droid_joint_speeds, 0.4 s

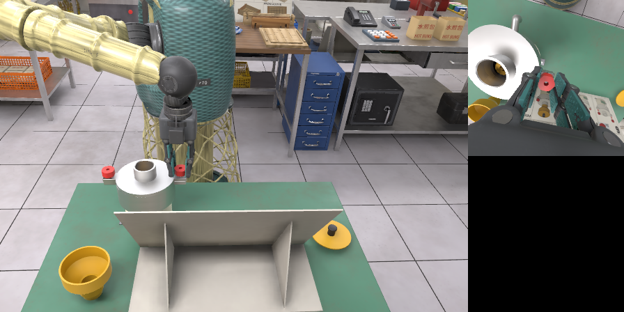R joints 124 45 61 109 -69 -79 -105, 694 -195 190, 0 0 -100, 33 94 0, 27. Torso joints 527. Camera 1412 -338 728, -76 30 -57, 34 94 5

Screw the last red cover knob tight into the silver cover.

[0.16, -0.08, -0.22, 0.00, 0.11, 0.12, 1.91, 1.00, 0.000]
